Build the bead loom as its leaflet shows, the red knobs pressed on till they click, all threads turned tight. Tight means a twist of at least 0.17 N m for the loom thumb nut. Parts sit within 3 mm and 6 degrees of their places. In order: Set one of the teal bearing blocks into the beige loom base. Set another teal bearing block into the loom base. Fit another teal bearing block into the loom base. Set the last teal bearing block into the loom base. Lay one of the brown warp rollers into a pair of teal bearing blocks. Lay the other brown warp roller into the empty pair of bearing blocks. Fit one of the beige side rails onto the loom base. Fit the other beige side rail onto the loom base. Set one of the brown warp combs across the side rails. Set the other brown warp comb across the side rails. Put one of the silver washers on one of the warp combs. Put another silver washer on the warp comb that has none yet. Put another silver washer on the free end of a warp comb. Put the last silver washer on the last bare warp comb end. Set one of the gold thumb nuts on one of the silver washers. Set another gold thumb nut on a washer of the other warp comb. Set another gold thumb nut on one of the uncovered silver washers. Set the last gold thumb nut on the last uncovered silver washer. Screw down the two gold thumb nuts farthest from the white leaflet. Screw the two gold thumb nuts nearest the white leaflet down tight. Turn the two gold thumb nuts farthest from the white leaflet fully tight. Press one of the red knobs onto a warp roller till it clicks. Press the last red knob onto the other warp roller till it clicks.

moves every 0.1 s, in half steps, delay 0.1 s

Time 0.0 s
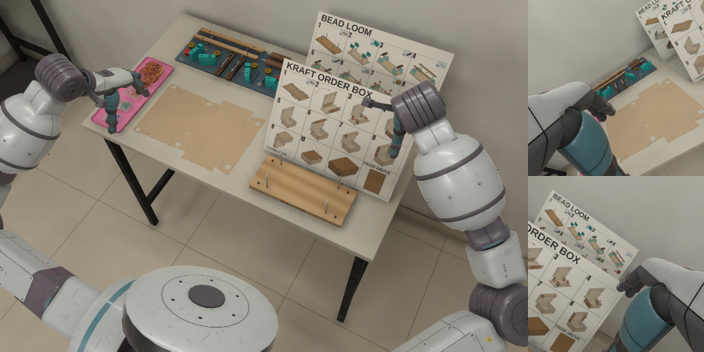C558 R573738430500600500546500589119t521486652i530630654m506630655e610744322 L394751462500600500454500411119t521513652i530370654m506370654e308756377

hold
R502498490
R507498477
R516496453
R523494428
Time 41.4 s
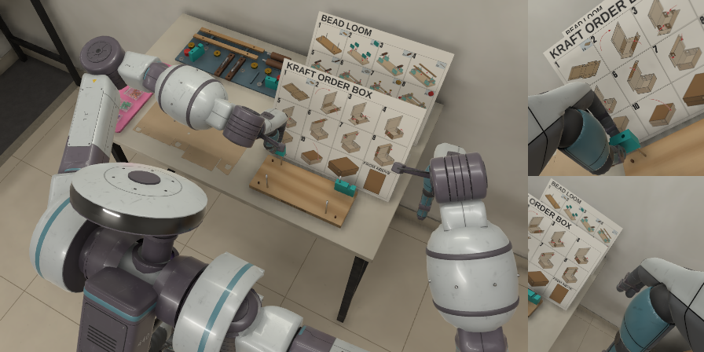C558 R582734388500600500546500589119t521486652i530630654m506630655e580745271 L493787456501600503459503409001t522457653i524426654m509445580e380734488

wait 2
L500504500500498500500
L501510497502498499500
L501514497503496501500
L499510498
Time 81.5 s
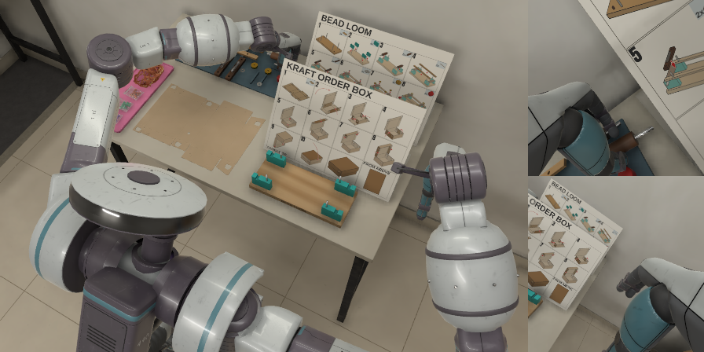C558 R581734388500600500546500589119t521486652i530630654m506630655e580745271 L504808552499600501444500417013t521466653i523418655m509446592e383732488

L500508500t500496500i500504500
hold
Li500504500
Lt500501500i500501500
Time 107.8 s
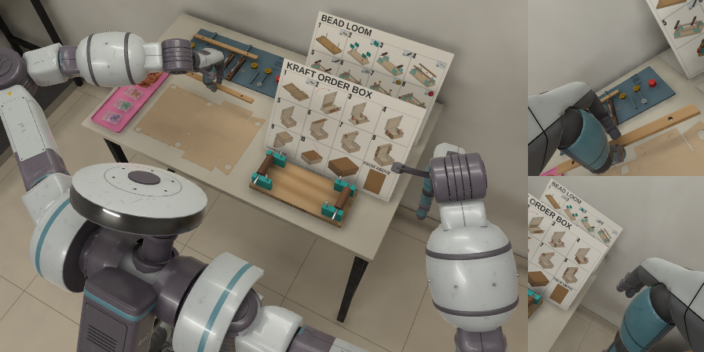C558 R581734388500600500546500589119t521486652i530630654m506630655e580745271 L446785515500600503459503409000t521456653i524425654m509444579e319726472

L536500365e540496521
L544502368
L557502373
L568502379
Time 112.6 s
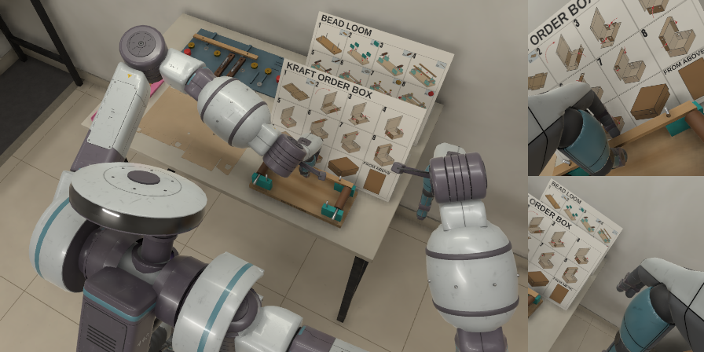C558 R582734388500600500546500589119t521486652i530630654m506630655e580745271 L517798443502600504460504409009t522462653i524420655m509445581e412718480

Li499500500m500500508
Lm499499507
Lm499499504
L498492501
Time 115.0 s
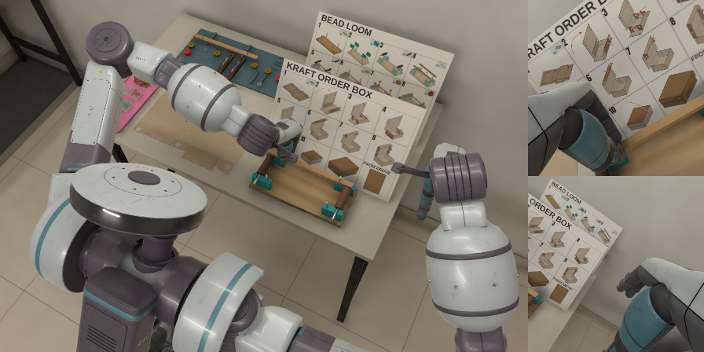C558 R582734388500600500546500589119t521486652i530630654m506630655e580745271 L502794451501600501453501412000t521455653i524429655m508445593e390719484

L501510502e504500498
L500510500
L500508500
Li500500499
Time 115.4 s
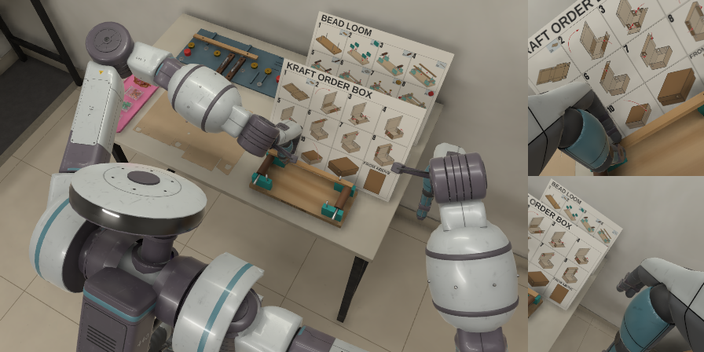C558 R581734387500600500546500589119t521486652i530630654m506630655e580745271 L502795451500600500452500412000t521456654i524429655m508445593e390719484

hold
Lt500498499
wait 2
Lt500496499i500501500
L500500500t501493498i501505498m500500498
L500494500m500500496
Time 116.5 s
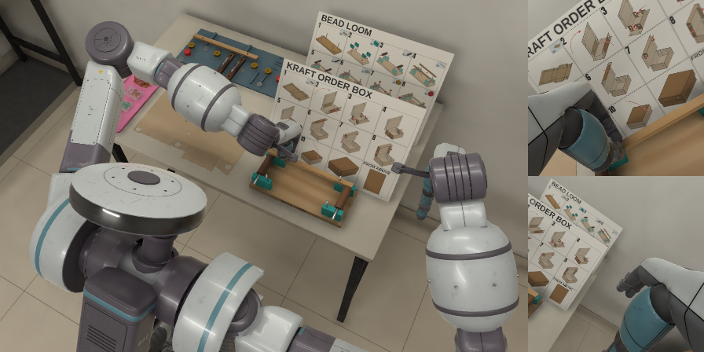C558 R582734388500600500546500589119t521486652i530630654m506630655e580745271 L502793451500600500453500412000t522451652i525432653m508445589e390718484

Lt499505502i499495502m500500502
Lt499502501i499497501m500500505
Lt501495498i501505498m500500502
L500504500t500502500i500499500m500500503
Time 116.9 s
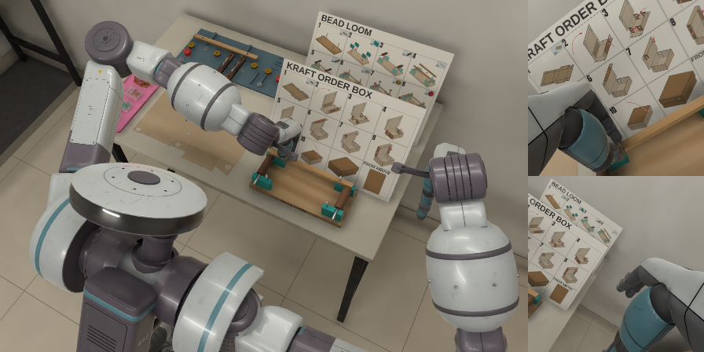C558 R582734388500600500546500589119t521486652i530630654m506630655e580745271 L502793451500600500453500412000t521454653i524429655m508446590e390718484

L500508500501500502500
L500510500
L500510500
L500510500502500499500
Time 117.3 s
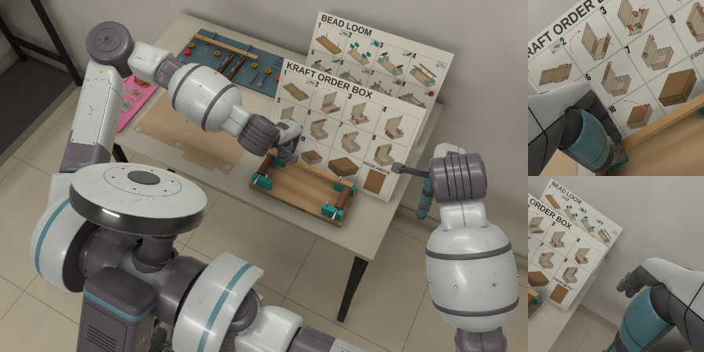C558 R582734388500600500546500589119t521486652i530630654m506630655e580745271 L502794451500600500453500412000t521454653i524429654m508446593e390719484

L500510500
L500508500
hold
hold
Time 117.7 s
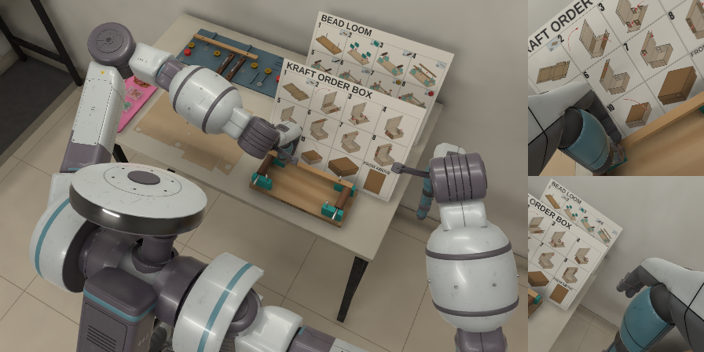C558 R582734388500600500546500589119t521486652i530630654m506630655e580745271 L502796451500600501453501412000t521456653i524428655m508446593e391720485

Lt500500501i500500501
L500498500t500503501i499497501
L500486500t500508500i499493500e495486498
L498468501t501509500i499491500e491478495
L483450506t500505500i499495500e470472496
L461442511t500501500i500499500e446470496
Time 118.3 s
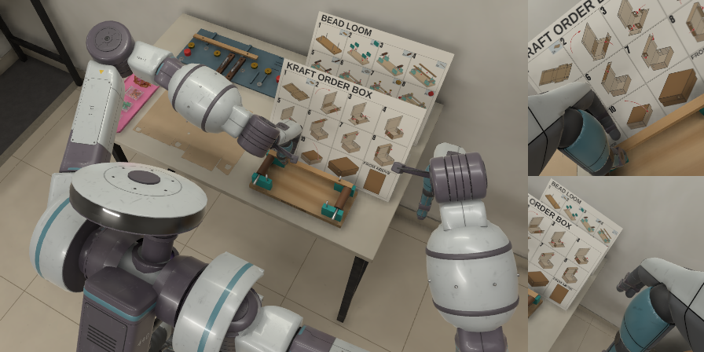C558 R582734388500600500546500589119t521486652i530630654m506630655e580745271 L502794451500600501453501412005t521461653i524424655m508446593e390717484

L431454527e410480499
L407474542498498501500e382496501
L398490566e366516499
L404496583e363524493
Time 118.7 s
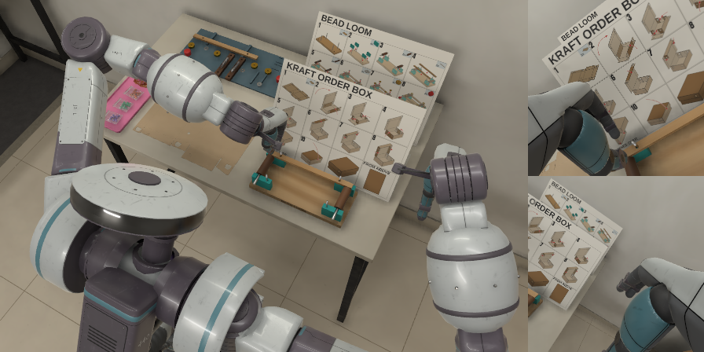C558 R582734387500600500546500589119t521486652i530630654m506630655e580745271 L492784455500600502453501412010t521463653i523421655m508446593e374714484

L415500599498498501500e370530488
L427500610e387530483
L437500618e401528481
L446500623
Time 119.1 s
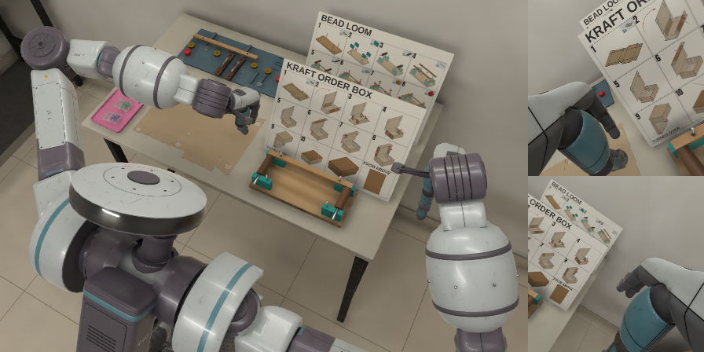C558 R581734388500600500546500589119t521486652i530630654m506630655e580745271 L473783473500600500455500411010t521463653i523421655m508446593e347719481

L452500627502498499500
L457502629e452524486
L463506628502498499500e469516490
L468508628502498499500
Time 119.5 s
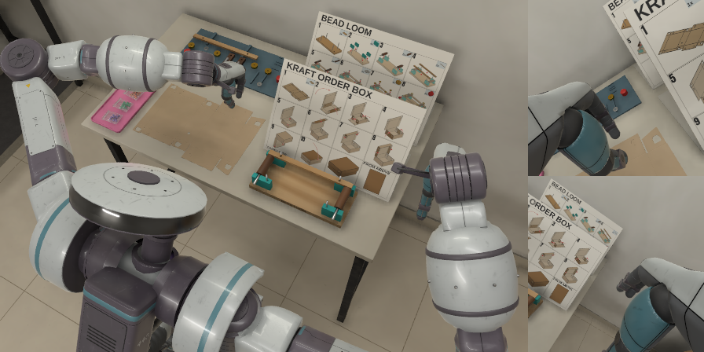C558 R582734388500600500546500589119t521486652i530630654m506630655e580745271 L462783498500600500455500411010t521463653i523421655m508446593e332725478

L472516629
L475524630502498499500e497522503
L479532628e510520508
L481532629502498499500e518520511
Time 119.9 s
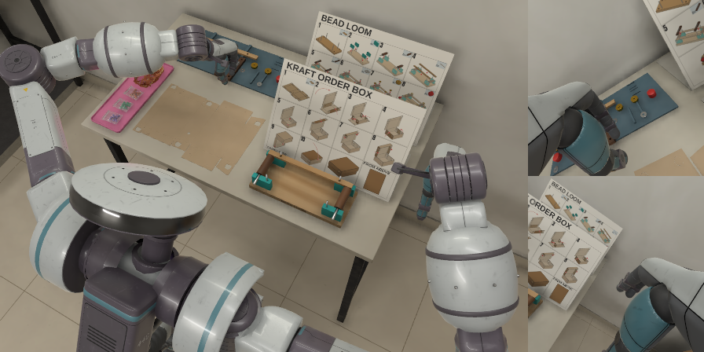C558 R582734387500600500546500589119t521486652i530630654m506630655e580745271 L455787528499600500456499410010t521463653i523421655m508446593e330730477

L483534628e526520515
L485536627502498499500e533518516
L487534627e541520519
L489532626504498498500e546520519
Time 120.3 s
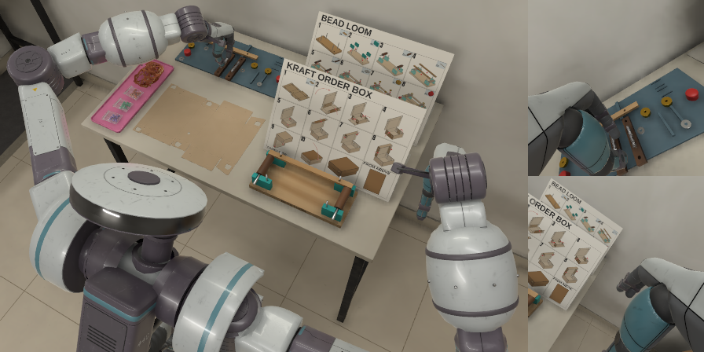C558 R582734388500600500546500589119t521486652i530630654m506630655e580745271 L450794554499600499457499410010t521463653i523421655m508446593e334733480

L491532616
L493528602
L497522576
L499514551
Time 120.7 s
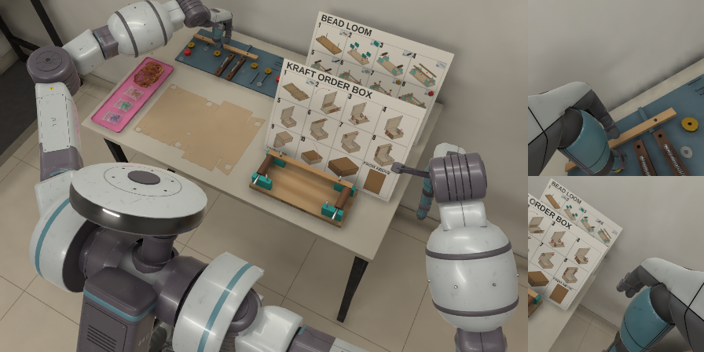C558 R582734388500600500546500589119t521486652i530630654m506630655e580745271 L448799575499600500458499409010t521463653i523421655m508446593e344738484

L504504523
L503500507
hold
hold
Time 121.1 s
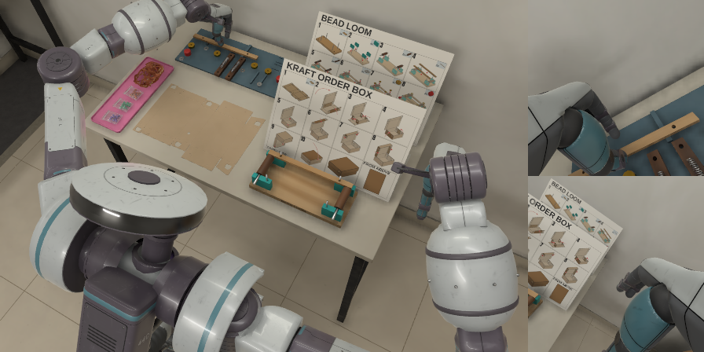C558 R582734388500600500546500589119t521486652i530630654m506630655e580745271 L447802585500600500458500409010t521463653i523421655m508446593e348740485

hold
hold
L501510497500498500500
L499520498
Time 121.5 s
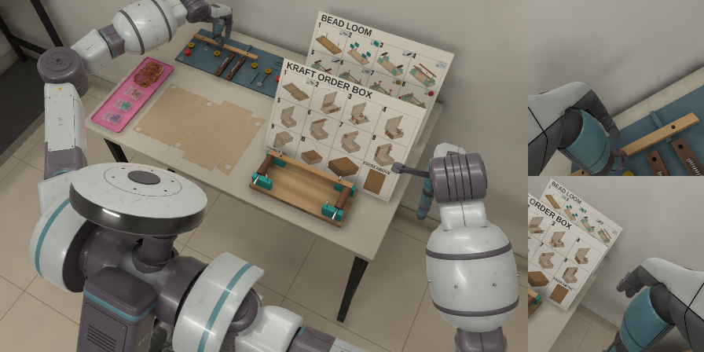C558 R582734388500600500546500589119t521486652i530630654m506630655e580745271 L447802585500600501458500409010t521463653i523421655m508446593e348740485

L499532498503498501500e495506498
L497536499e498506501
L499528498
L500516500t500498500i500503500
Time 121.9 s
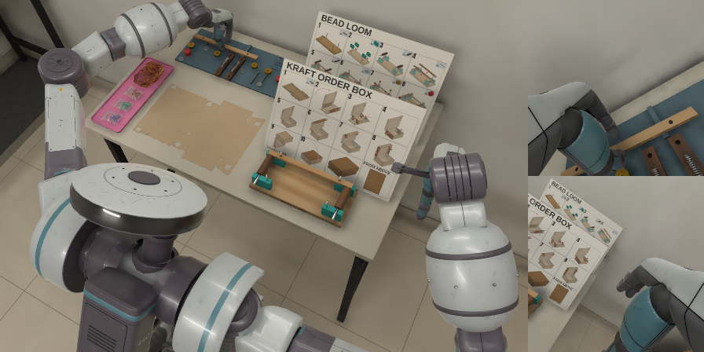C558 R582734388500600500546500589119t521486652i530630654m506630655e580745271 L447807584499600502459501409010t521463653i523421655m508446593e348741486

L500506500t500495500i501506500
Lt500495500i501506500
L500500500t500495500i501506500
Lt500497499i500504499
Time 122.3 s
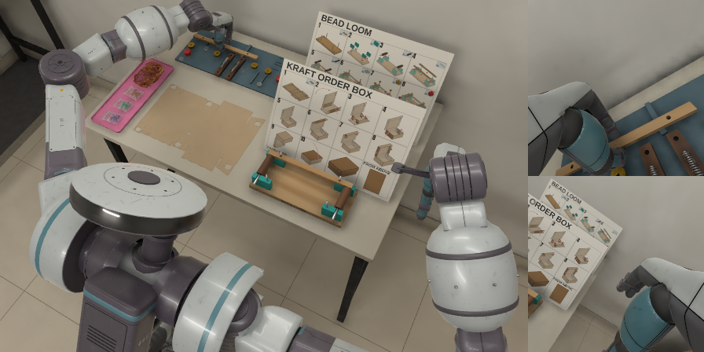C558 R582734388500600500546500589119t521486652i530630654m506630655e580745271 L447810584499600502459501409004t522460653i524425655m508446593e348742486

Lt501490497i502510496m500500497
Lt502484495i503517494m500501496
Lt502481494i503518493m500500496
Lm500500496
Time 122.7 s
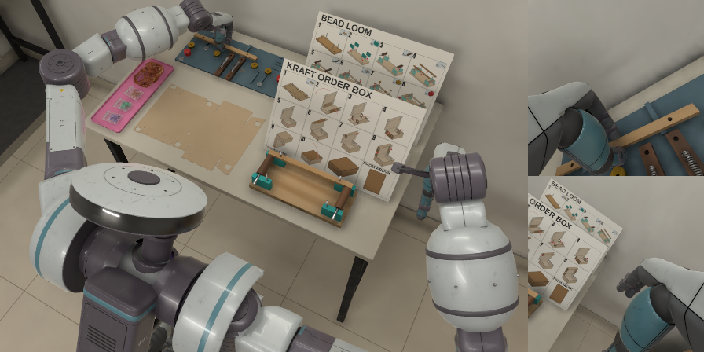C558 R582734388500600500546500589119t521486652i530630654m506630655e580745271 L447810584499600502459501409001t522459653i525427655m508446591e348742486

L500498500i502518494m500500496
L499486498m500500496
L498470496m500500496
L495438489
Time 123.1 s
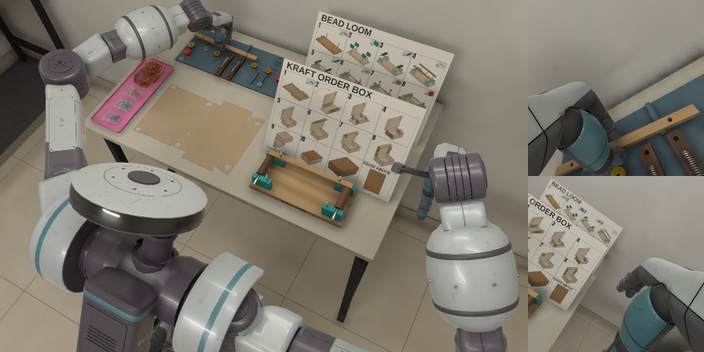C558 R582734388500600500546500589119t521486652i530630654m506630655e580745271 L447809584499600502459501409001t521458653i524428655m509446586e348742486

L493414479t503481494i503518493m500500496e481462491
L486404458e465452485
L480412437
L475442410m500499498
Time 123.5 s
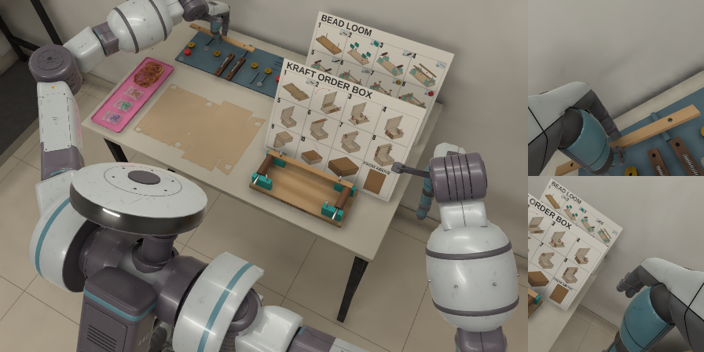C558 R582734388500600500546500589119t521486652i530630654m506630655e580745271 L445793580499600502459502409001t521458653i524428655m509446581e343735484

L472470390497498499500e419484466
L473492372e418492464
L476498364e424494464
L485504360
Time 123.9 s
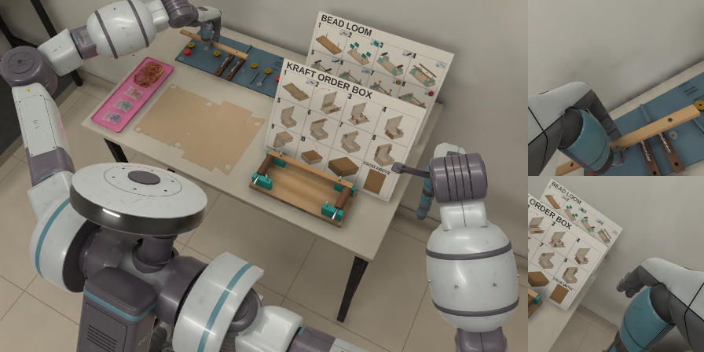C558 R581734388500600500546500589119t521486652i530630654m506630655e580745271 L440785559500600503460503408001t521458653i524428655m509445579e328731477

L492504361496500502500
L501502361e464498479
L509502360e476494485
L518502360e492490493
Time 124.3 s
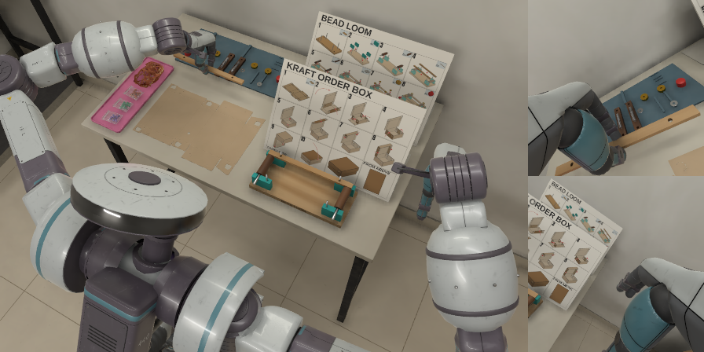C558 R582734388500600500546500589119t521486652i530630654m506630655e580746272 L438785531500600503460502408001t521458653i524428655m509445579e316732471

L526502363496500502500e507486501
L536502365e525484511
L546504368e541476519
L554504371
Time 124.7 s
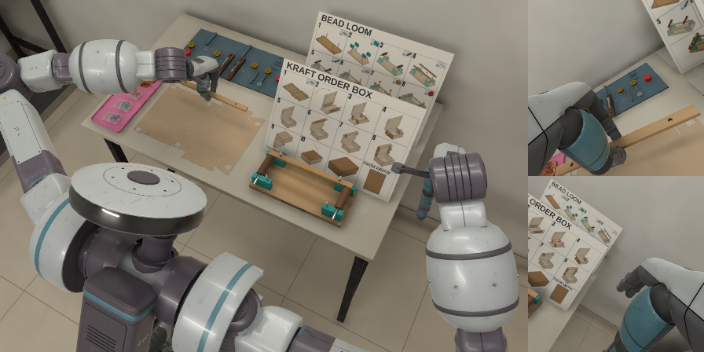C558 R581734388500600500546500589119t521486652i530630654m506630655e580745271 L443785503500600502461502408001t521458653i524428655m509445579e316729470

L562500374
L569502375e598464537
L575502379e619458536
L582500384498498501500e635458536
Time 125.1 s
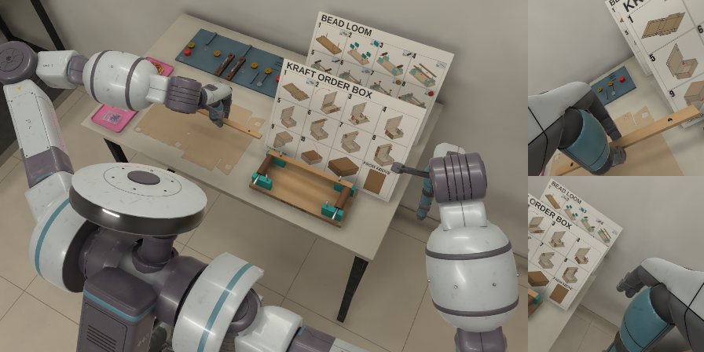C558 R581734388500600500546500589119t521486652i530630654m506630655e580745271 L455785477500600502461502408001t521458653i524428655m509445579e331724477

L586500389e649460529
L590500394e656458520
L594500396e664460508
L597498399e667472500
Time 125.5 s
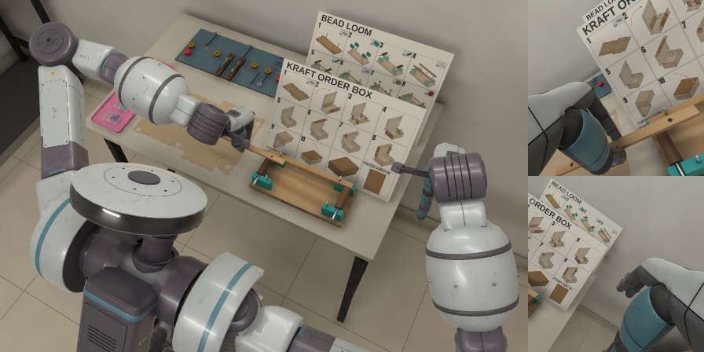C558 R582734388500600500546500589119t521486652i530630654m506630655e580745271 L470785457500600501461502408001t521458653i524428655m509445579e360715483

L600498405e663474488
L598500412e657482478
L595502420e643486471
L582508433e618496471
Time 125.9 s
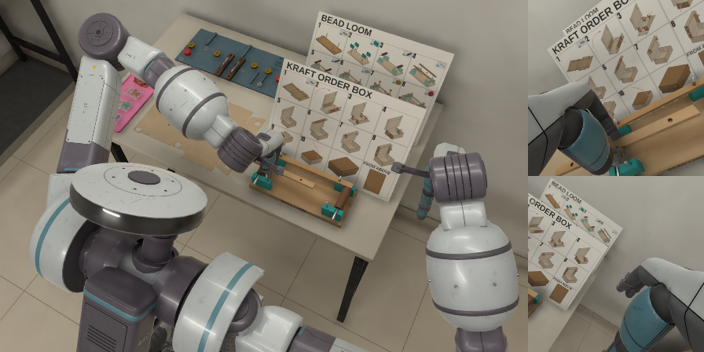C558 R582734388500600500546500589119t521486652i530630654m506630655e580745271 L493785435500600501461501408001t521458653i524428655m509445579e394709481

L563514450e590502475
L537516470
L518516487
L505510498
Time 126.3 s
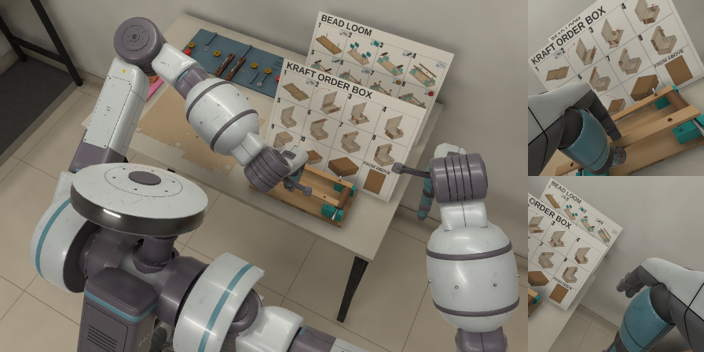C558 R582734387500600500546500589119t521486652i530630654m506630655e580745271 L506787424500600501461501408001t521458653i524428655m509445579e414709476

Lt504481494i503517494m500499500
hold
hold
L500500500
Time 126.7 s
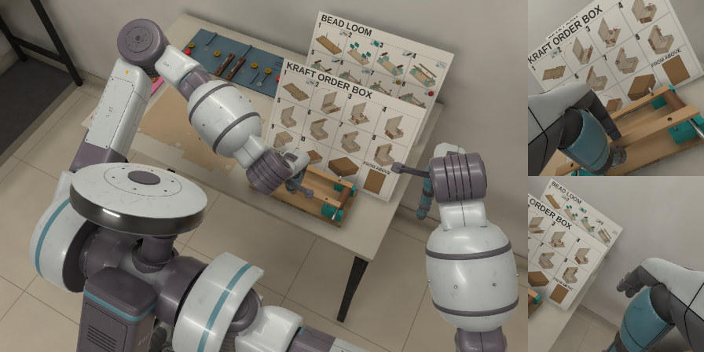C558 R581734388500600500546500589119t521486652i530630654m506630655e580745271 L507788423500600501461501408002t521458653i524428655m509444579e415710476

L500502500502498499500
L502502499502496499500
L502502499502496499500
L503502501
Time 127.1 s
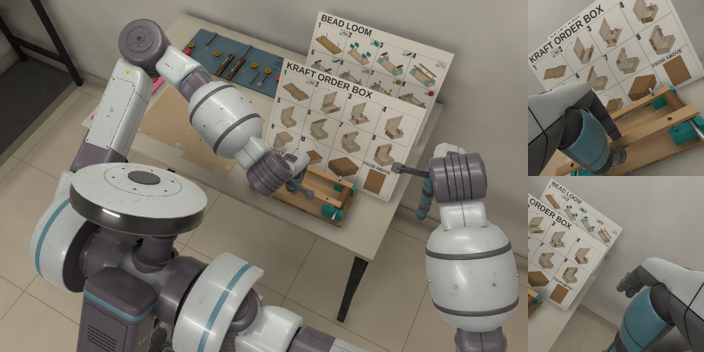C558 R582734388500600500546500589119t521486652i530630654m506630655e580745271 L507789423501600502463502407002t522458653i524428655m509444579e416710475

L503502501502498499500
hold
hold
hold
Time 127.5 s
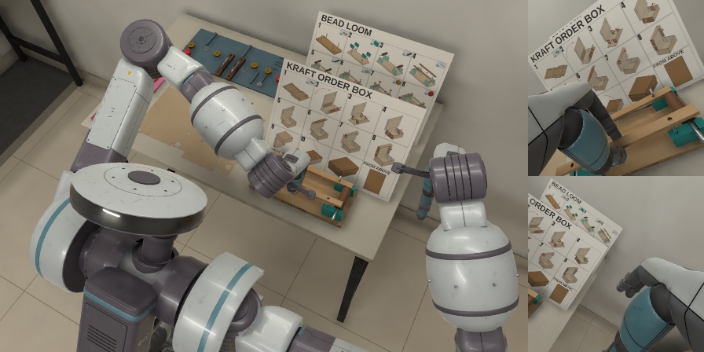C558 R582734388500600500546500589119t521486652i530630654m506630655e580745271 L508789423501600503464503407002t522458653i524428655m509444579e417710475

hold
L500502500500502500500
L499504498
L499506498
L500508500
L500510500
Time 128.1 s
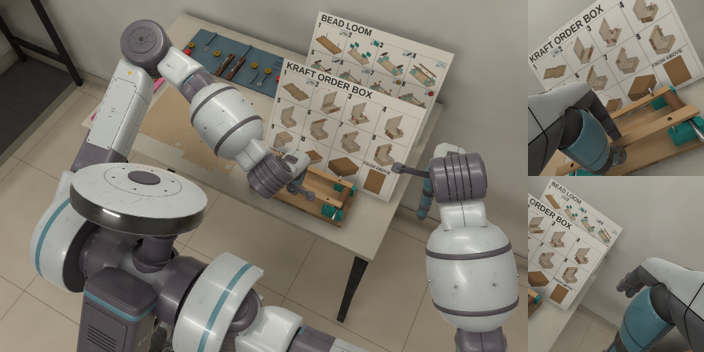C558 R582734388500600500546500589119t521486652i530630654m506630655e580745271 L508790423501600503463503407002t522458653i524428655m509444579e417710475

L500512500
L500512500
L500512500
L500512500
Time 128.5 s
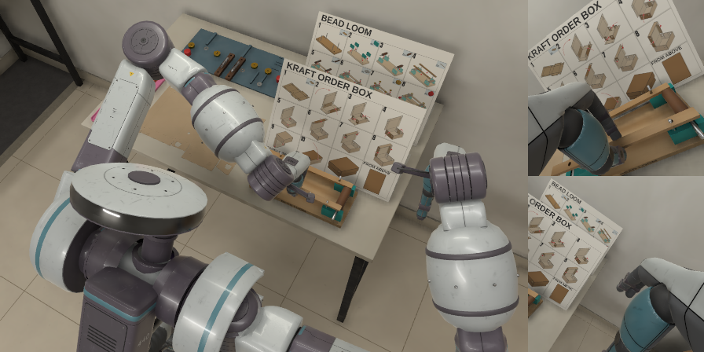C558 R582734388500600500546500589119t521486652i530630654m506630655e580745271 L508792423501600503463503407002t522458653i524428655m509444579e417712475

L500512500
L500510500
hold
L500506500
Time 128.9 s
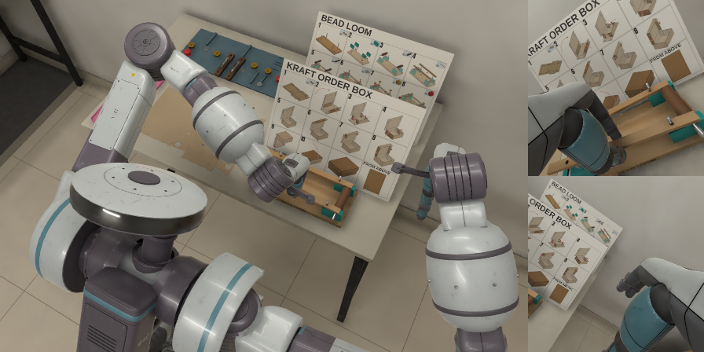C558 R582734388500600500546500589119t521486652i530630654m506630655e580745271 L508794423501600503463503407002t521458653i524428655m509444579e418713476

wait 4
L499506498499498503500
hold
L499504498500498500500
hold
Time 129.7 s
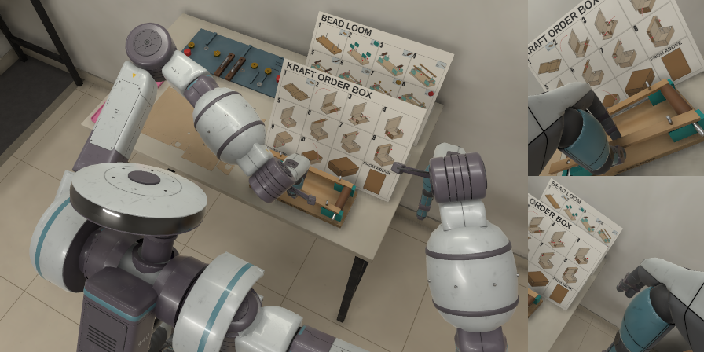C558 R582734388500600500546500589119t521486652i530630654m506630655e580745271 L508795423500600502464502407001t521458653i524427655m509444579e419713476

hold
L500500500500502500500
L501500502500504500500
L502500504500506500500
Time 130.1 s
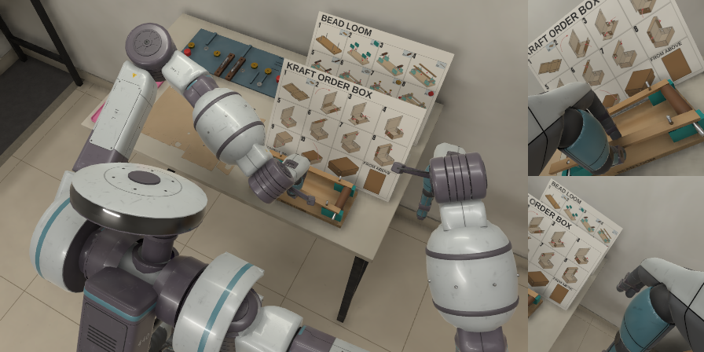C558 R582734388500600500546500589119t521486652i530630654m506630655e580745271 L508794423501600503464503407001t521458653i524427655m509444579e419713476

hold
hold
hold
L500500500500498500500
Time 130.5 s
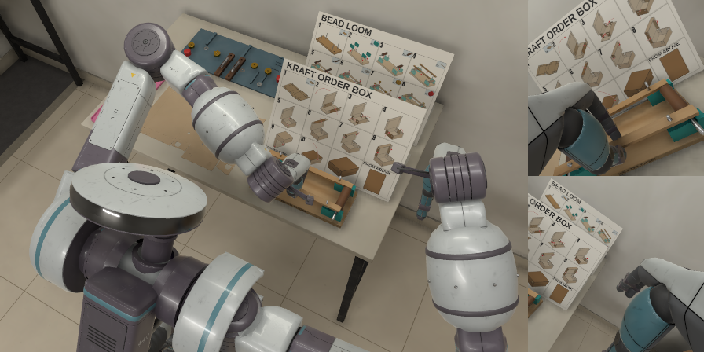C558 R582734388500600500546500589119t521486652i530630654m506630655e580745271 L508795423501600503461503408002t522458653i524427655m509444579e418713476

L499500498e503492497
L499500498500498500500
hold
hold
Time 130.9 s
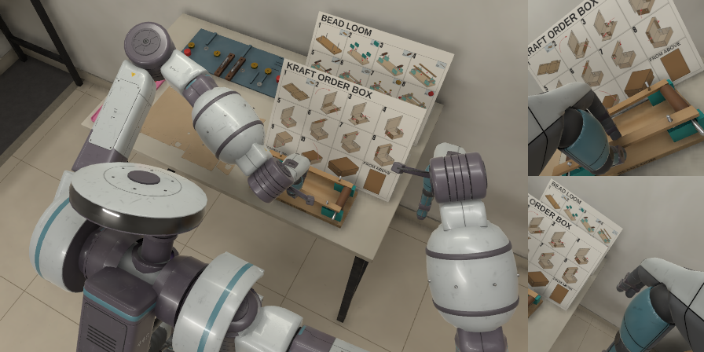C558 R582734388500600500546500589119t521486652i530630654m506630655e580745271 L508795423501600503463503407002t522458653i524427655m509444579e418712476

hold
L500496500499500498500
L497490499498500495500
L497488499499502492500
L496490500499502492500
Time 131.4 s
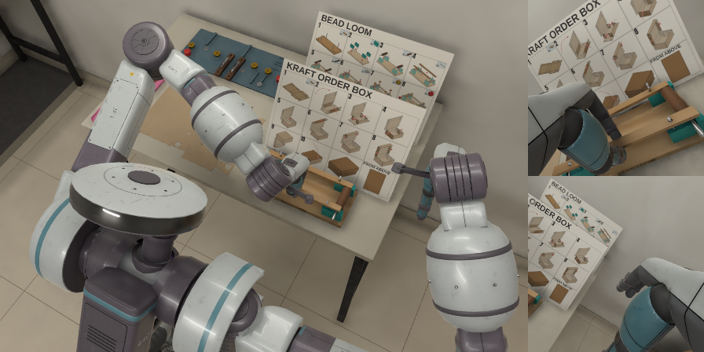C558 R582734388500600500546500589119t521486652i530630654m506630655e580745271 L508794423502600502463503407002t522458653i524427655m509444579e417712476

L497494499
hold
hold
hold
L499504498
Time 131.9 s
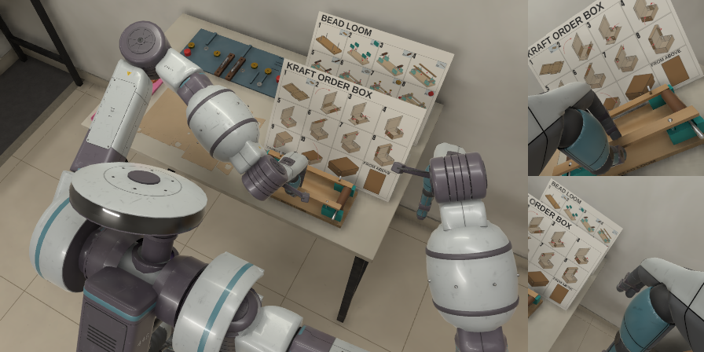C558 R582734388500600500546500589119t521486652i530630654m506630655e580745271 L507792423506600501462504408001t522458653i524427655m509444579e415713477

L499510498
L499514498
L499512498
hold
